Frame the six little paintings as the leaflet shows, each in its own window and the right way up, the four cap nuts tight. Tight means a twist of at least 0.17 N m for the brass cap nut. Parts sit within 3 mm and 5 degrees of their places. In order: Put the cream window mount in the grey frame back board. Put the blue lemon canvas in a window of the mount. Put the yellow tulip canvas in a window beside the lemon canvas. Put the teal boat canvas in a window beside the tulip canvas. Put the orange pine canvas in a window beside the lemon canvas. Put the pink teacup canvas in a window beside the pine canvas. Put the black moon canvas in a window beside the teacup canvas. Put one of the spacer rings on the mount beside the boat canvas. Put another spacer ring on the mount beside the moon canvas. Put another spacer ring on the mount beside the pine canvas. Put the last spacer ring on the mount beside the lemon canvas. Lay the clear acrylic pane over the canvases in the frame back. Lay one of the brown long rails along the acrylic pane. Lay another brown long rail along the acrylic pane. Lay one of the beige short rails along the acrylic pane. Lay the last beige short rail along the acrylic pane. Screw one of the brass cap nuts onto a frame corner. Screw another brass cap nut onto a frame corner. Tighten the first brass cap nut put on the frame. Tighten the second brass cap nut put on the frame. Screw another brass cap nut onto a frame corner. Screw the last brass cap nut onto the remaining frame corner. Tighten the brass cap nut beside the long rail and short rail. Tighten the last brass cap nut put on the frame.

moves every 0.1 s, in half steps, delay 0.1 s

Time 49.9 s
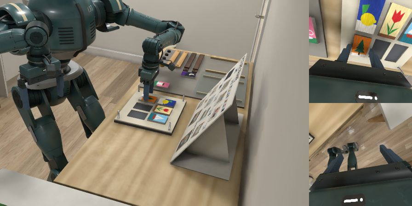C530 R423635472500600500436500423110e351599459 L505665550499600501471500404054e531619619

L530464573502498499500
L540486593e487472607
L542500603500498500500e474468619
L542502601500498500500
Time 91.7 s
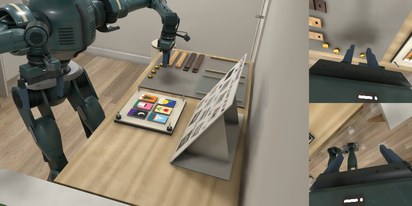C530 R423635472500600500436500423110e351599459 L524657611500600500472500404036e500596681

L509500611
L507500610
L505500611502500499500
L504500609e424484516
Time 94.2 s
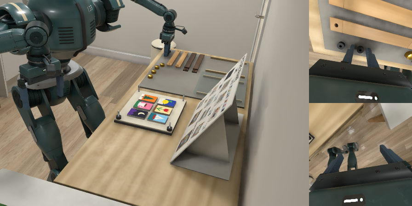C530 R423635472500600500436500423110e351598459 L528673680500600500472500404036e461590695

hold
hold
hold
hold
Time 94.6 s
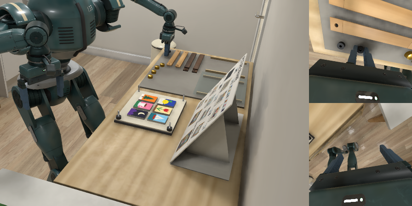C530 R423635472500600500436500423110e351598459 L528673680500600500472500404019e461590695

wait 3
L500468500
L499436498
L499418488
L499418473
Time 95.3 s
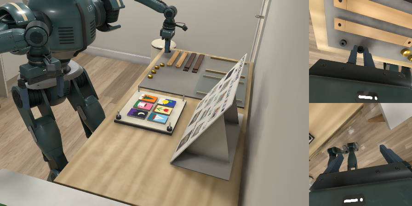C530 R423635472500600500436500423110e351598459 L528666680500600500472500404019e459588695

L497444443
L496476410e520500499
L498494391e539504498
L497500387e549506497
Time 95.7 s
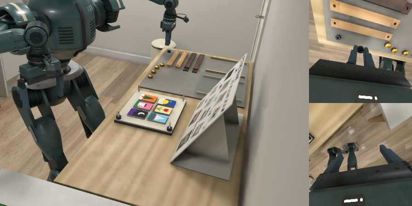C530 R423635472500600500436500423110e351599459 L528654669500600501472501404019e459585694

L494500386e559510495
L494500386
L495502388498500501500
L497502387
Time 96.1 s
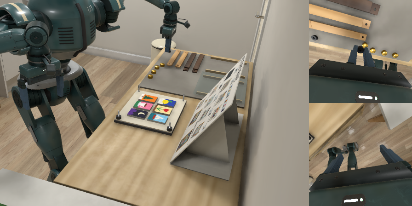C530 R423635472500600500436500423110e351599459 L527654644500600501472501404019e472587693

L494500386
L490500387
L484500388
L477500390
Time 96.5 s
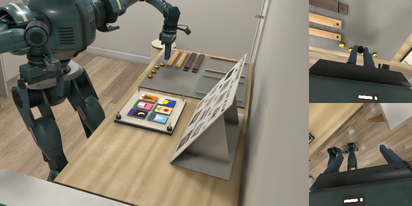C530 R423635472500600500436500423110e351599459 L525654620500600501472501404019e492592686

L467500393
L459500395
L450500399
L442500402e575534401
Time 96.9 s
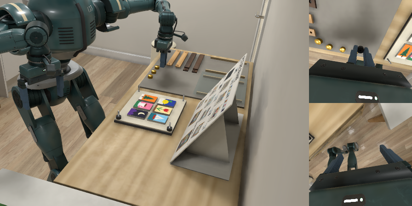C530 R423635472500600500436500423110e351599459 L519654597500600501472501404019e513601671

L434500408
L427500414
L427502420499500502500
L431506427
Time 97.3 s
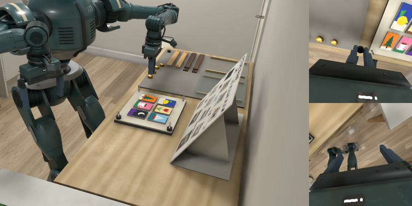C530 R423635472500600500436500423110e351599459 L505654577500600501472501404019e527608647

L452520453
L475532478
L492524494
L499510498
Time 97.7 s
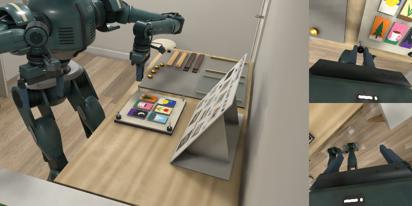C530 R423635472500600500436500423110e351599459 L494658566500600501472501404019e531614630

hold
hold
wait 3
L501508502
L499518504501500498500
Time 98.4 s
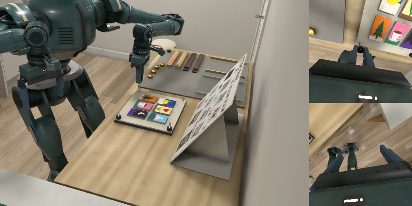C530 R423635472500600500436500423110e351599459 L494659566499600500472500404019e531614630

L499520504
L501516502
L500512500
L500510500
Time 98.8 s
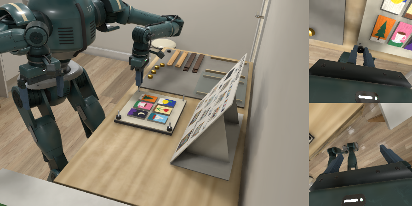C530 R423635472500600500436500423110e351599459 L494663566500600501472501404019e530616631

L499506498
hold
hold
hold
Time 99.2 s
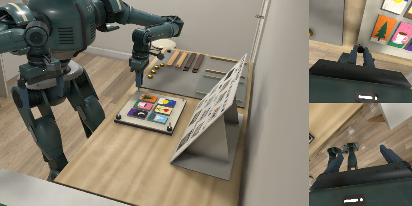C530 R423635472500600500436500423110e351599459 L494664566500600501472501404019e530617631

hold
L500514500
L500526500
L501530502
L500524500
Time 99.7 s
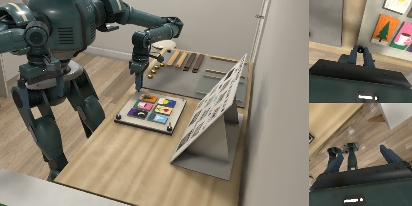C530 R423635472500600500436500423110e351599459 L494668566500600501472501404019e530618631

L500518500
L500510500500500500515
L500504500500500500508
hold
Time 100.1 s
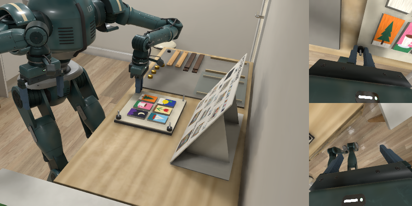C530 R423635472500600500436500423110e351599459 L494671566500600501472501404023e529620632

hold
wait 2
L500470500e506482498
L503440503e508468500
L520432520e505458526
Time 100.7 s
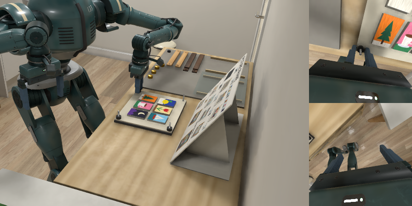C530 R423635472500600500436500423110e351599459 L494669566500600501472501404027e530618631

L537444538500500500509
L557466559
L572488576
L575500586
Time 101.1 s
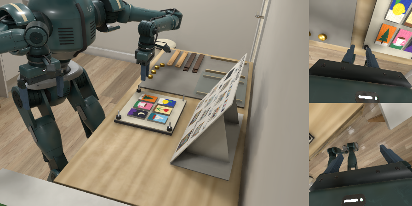C530 R423635472500600500436500423110e351599459 L502657574500600501472501404036e528610643

L570500589
L563500595
L556500599
L546500603
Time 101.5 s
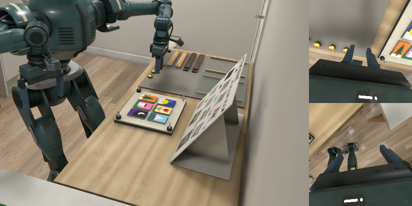C530 R423635472500600500436500423110e351599459 L517657593500600501472500404036e515603668

L539500606
L529500608
L523500610e408464552
L516500612e406470544
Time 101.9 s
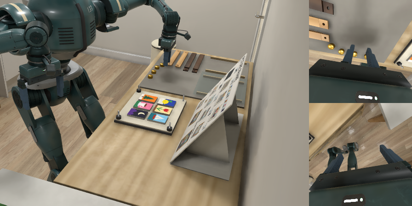C530 R423635472500600500436500423110e351599459 L525657616500600500472500404036e496593684

L512500613e408474535
L508500614
L507500612
L508500614
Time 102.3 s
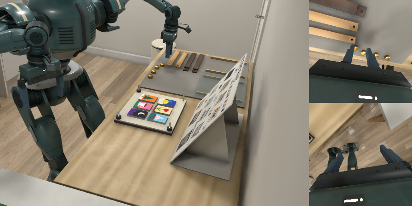C530 R423635472500600500436500423110e351599459 L528657640500600500472500404036e476587692

L510500613
L510498613e452498507
L507500612
L508500614
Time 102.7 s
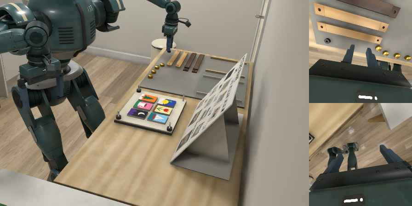C530 R423635472500600500436500423110e351599459 L530657664500600500472500404036e464584694

L509502609
L508514597
L505532581
L505546548
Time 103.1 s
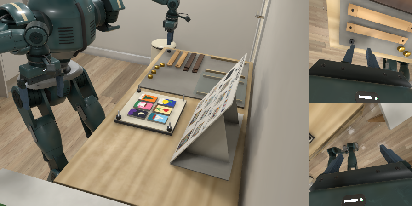C530 R423635472500600500436500423110e351598459 L532658688500600500472500404036e460584694

L503550518e515520502
L501532502e511514501
Le500504500
hold
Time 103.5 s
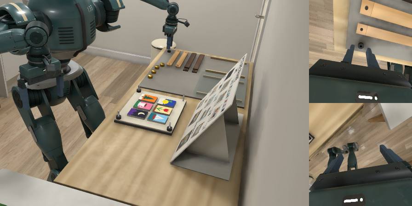C530 R423635472500600500436500423110e351599459 L532667694500600500472500404036e462588694

hold
hold
L501518498
L501534496
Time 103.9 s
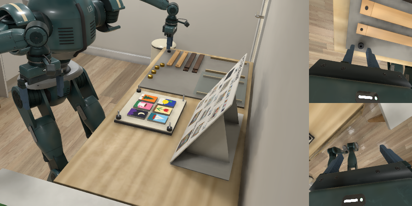C530 R423635472500600500436500423110e351599459 L532667694500600500472500404036e461588694

L501532498501502502500
L499516498
L499506498500500500500
hold
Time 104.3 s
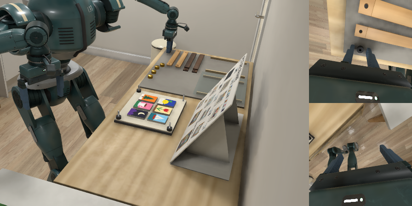C530 R423635472500600500436500423110e351599459 L532673693499600501471500404036e464589694

hold
L500500500500500500464
hold
hold
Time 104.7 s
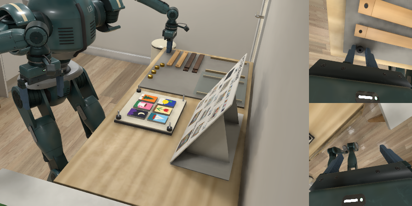C530 R423635472500600500436500423110e351599459 L532673693499600500471500404025e464589694

hold
hold
hold
L501470502
L500440500
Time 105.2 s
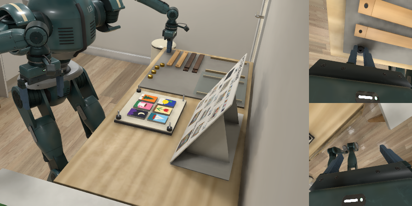C530 R423635472500600500436500423110e351599459 L532673693499600500471500404019e464589694

L500420492
L502418477
L504442445e498490499
L506474415
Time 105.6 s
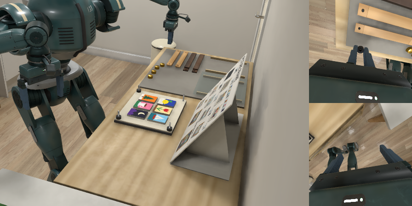C530 R423635472500600500436500423110e351599459 L532658691500600501471501404019e460584694

L508494398
L508500392
L508500390
L508500390
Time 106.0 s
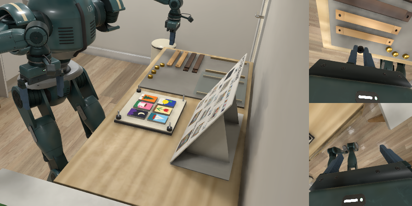C530 R423635472500600500436500423110e351599459 L534654671499600501471501404019e465584693

L508500390
L506500391
L506500393e570526483
L508502390
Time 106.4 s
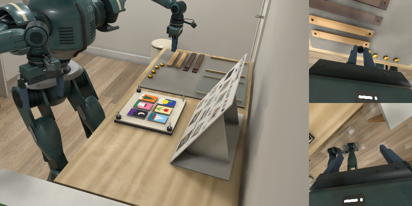C530 R423635472500600500436500423110e351599459 L535654648499600501471501404019e477585691

L508500390
L506500393
L508500392
L508502392
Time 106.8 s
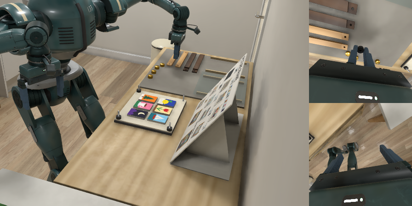C530 R423635472500600500436500423110e351599459 L537654624499600501471501404019e495592685

L508500390
L506500391
L506500391
L508500392
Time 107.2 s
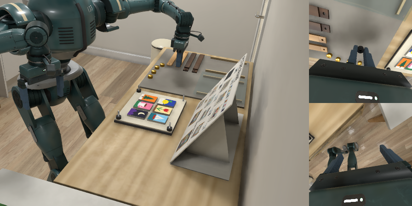C530 R423635472500600500436500423110e351599459 L539654598499600501471501404019e517603665

L508500390e558528408
L508500390
L508500392
L506500393
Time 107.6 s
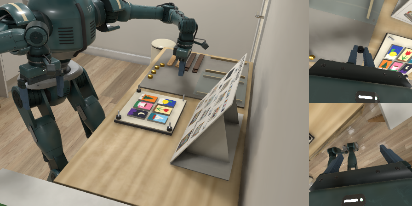C530 R423635472500600500436500423110e351599459 L540654577499600501471501404019e526608649

L505502395
L508506405
L506520436
L502532470
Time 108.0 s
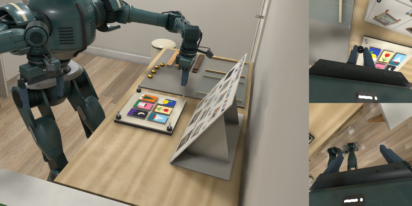C530 R423635472500600500436500423110e351599459 L542655555499600502471501404019e532612627

L500524494
L500510500498500501500
hold
L500500500
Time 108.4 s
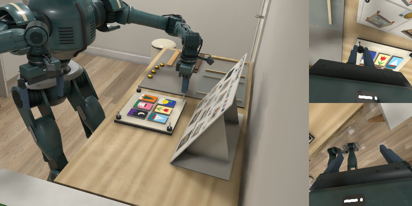C530 R423635472500600500436500423110e351599459 L542659551499600501471500404019e532614624

hold
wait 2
L501508504499498498500
L500518506499498496500
L499520504
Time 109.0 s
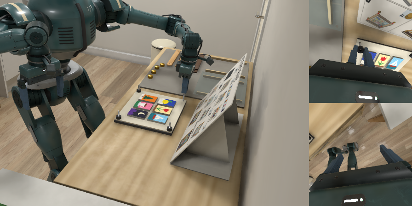C530 R423635472500600500436500423110e351599459 L542661551500600500472500404019e532614624

L501516502
L502512499
L500510500
L500506500
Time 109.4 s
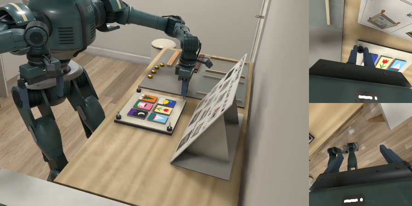C530 R423635472500600500436500423110e351599459 L542664552501600500472501404019e531615625

L500502500
hold
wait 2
L500514500
L500526500
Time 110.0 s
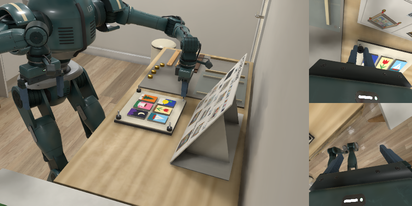C530 R423635472500600500436500423110e351599459 L542665552501600500472500404019e531616625

L500530500
L500526500
L499518498e500500500
L500510500500500500515
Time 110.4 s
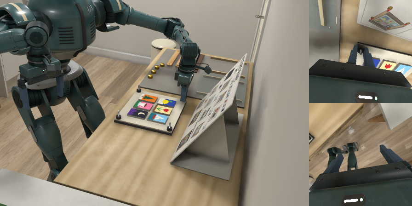C530 R423635472500600500436500423110e351599459 L542671552501600500472500404019e531618625

L500502500500500500508
hold
hold
hold
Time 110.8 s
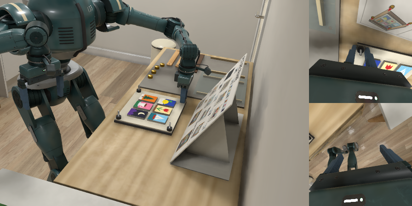C530 R423635472500600500436500423110e351599459 L542671552501600500472501404027e531617625

hold
R532508520498502494490 L500474500
R567518542497506488500 L500446500
R585524554494508487500 L500422500499502498500
R590524557494508487500 L492416500497508497500
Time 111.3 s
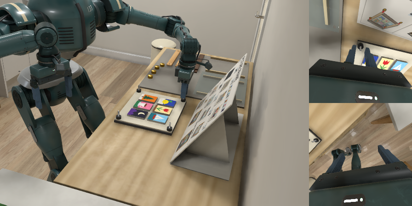C530 R432637478505600498434502425100e357600457 L542664552501600500472500404027e531615625

R591522560496506485500e599508484 L476432496489524489500
R593524560496506485500 L462460491481538482540
R593522560496506485500 L454482490476546480540
R590522559496506485500 L451494488474548480540
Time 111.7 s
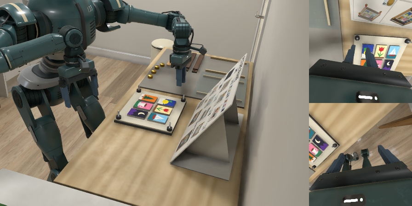C530 R452642491515599494430506428100e379602453 L536651550510599488453495412036e532611629

R590524559494506485500 L451498488475546484540
R592524558494508485500 L456498489476540488540e490496540
R592522558494508485500 L474500495486524493540e493498527
R590522559494506485500 L491498498496510499533e497500513
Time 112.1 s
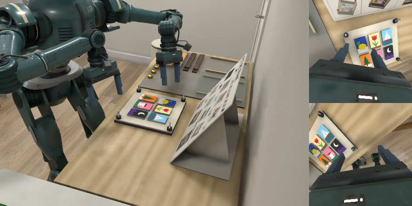C530 R471648504524596488427510432100e402606456 L526651548514593467427488433072e530612638

R585520554494504485500
R573518547494504487500
R542510526
R514504507
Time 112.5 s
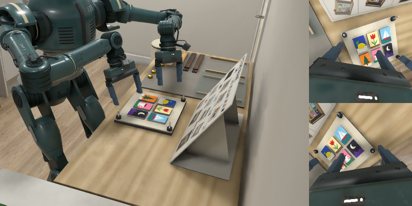C530 R488652515532593483426513434100e421608465 L526650548513593467425487435100e529611639

hold
hold
B500500501
B499502510
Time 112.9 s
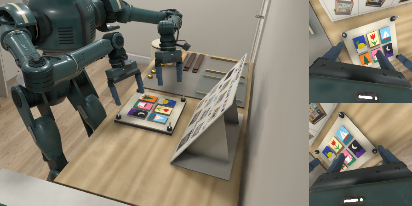C530 R488652515533593483426514434100e423608466 L526650548513593467426487435100e529611639

B498506527
B497510545
B496512557
B495513562
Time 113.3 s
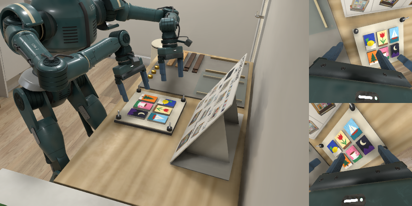C530 R496652525534593486433514427100e432608469 L530650562516593468432487428100e526611650

B495513560
B496511551
B498508536
B499504517
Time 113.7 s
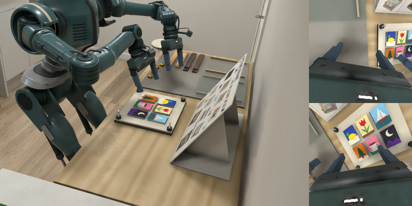C530 R506652546536593492446513417100e453608480 L534650588521593471445487417100e514611675

B500502511
B500504522
B499509540
B499513554
